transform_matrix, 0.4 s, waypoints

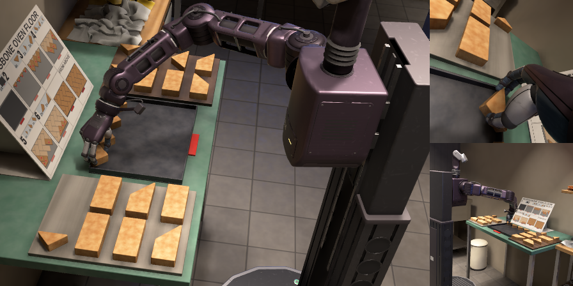R 561 -177 837, 1 0 -100, 60 80 0, 39, tips 13 14 105, 21 65 105, 5 66 105, -8 35 47, -18 35 42. Base. Camera 424 962 1876, -11 -75 -65, -99 7 8
matrix: -0.803 0.596 0.006 0.561 0.596 0.803 -0.001 -0.177 -0.006 0.002 -1.000 0.837; gripper: 0.039; thumb: 0.013 0.014 0.105; index: 0.021 0.065 0.105; middle: 0.005 0.066 0.105; ring: -0.008 0.035 0.047; little: -0.018 0.035 0.042
base: 0.000 0.000 0.000

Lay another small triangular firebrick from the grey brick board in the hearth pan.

matrix: -0.800 0.596 0.065 0.562 0.599 0.800 0.038 -0.178 -0.030 0.070 -0.997 0.831; gripper: 0.026; thumb: 0.013 0.014 0.104; index: 0.020 0.067 0.105; middle: 0.005 0.067 0.105; ring: -0.009 0.035 0.052; little: -0.018 0.034 0.046
